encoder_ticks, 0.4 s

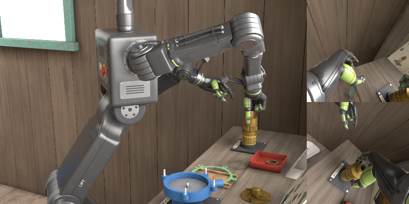R joints 116 34 -140 108 86 -15 22, 476 -99 122, 0 2 -100, 60 80 2, 62, tips 15 9 125, 24 85 126, 6 85 125, -10 40 66, -22 39 60. L joints 21 31 -37 130 2 -80 102, 482 106 150, 44 -57 -69, -80 -60 -2, 32, tips 15 -14 124, 15 -80 125, 6 -44 74, -10 -40 66, -22 -39 60. Torso joints 433. Base. Camera -317 -1534 641, 26 93 -27, 96 -28 -2
3363,2439,456,3280,3026,1881,2298,62,15,9,125,24,85,126,6,85,125,-10,40,66,-22,39,60,2282,2400,1630,3526,2074,1139,3207,32,15,-14,124,15,-80,125,6,-44,74,-10,-40,66,-22,-39,60,433,0,0,2048

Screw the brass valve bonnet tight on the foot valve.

3217,2519,662,3203,3310,1718,1774,62,15,8,125,24,85,125,6,86,125,-10,41,66,-21,39,59,2280,2401,1630,3525,2073,1142,3208,33,15,-15,124,15,-80,125,6,-44,74,-10,-40,66,-21,-39,60,435,0,0,2048
